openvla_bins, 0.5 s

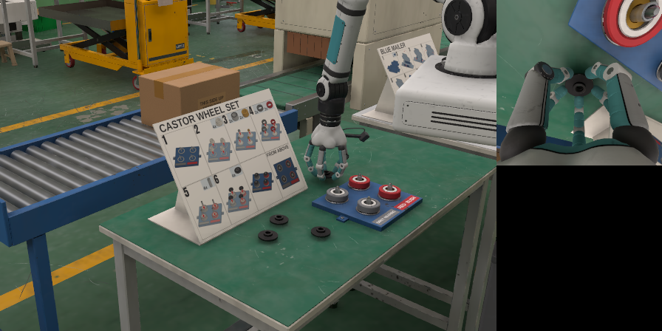R 227 20 1738, -1 92 39, -90 16 -41, 43, tips 0 -29 147, 28 -9 147, 17 24 147, -18 24 147, -28 -9 146. Base. Camera 722, 1 -92 -39

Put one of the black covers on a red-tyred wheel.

167 98 80 128 128 128 45 128 128 128 128 128 128 128 128 128 128 128 128 128 128 128 128 128 128
